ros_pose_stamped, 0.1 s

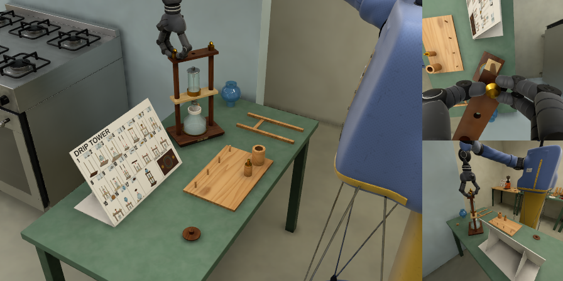R 900 -212 393, -1 0 -100, 97 -22 -1, 15, tips 0 -22 158, 15 14 160, -15 17 160. Base. Camera 11 1191 1136, 38 -73 -57, -89 -46 0
pose: {position: {x: 0.9000, y: -0.2118, z: 0.3932}, orientation: {x: -0.782, y: -0.623, z: 0.002, w: 0.002}}
gripper: {position: 0.0148}
thumb: {thumb_x: 0.0000, thumb_y: -0.0219, thumb_z: 0.1578}
index: {index_x: 0.0152, index_y: 0.0141, index_z: 0.1602}
middle: {middle_x: -0.0152, middle_y: 0.0168, middle_z: 0.1597}
base: {forward: 0.0000, left: 0.0000, turn_left: 0.000}

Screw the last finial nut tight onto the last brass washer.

pose: {position: {x: 0.8987, y: -0.2122, z: 0.3931}, orientation: {x: -0.780, y: -0.625, z: 0.002, w: 0.004}}
gripper: {position: 0.0006}
thumb: {thumb_x: 0.0000, thumb_y: -0.0174, thumb_z: 0.1557}
index: {index_x: 0.0152, index_y: 0.0098, index_z: 0.1582}
middle: {middle_x: -0.0152, middle_y: 0.0108, middle_z: 0.1570}
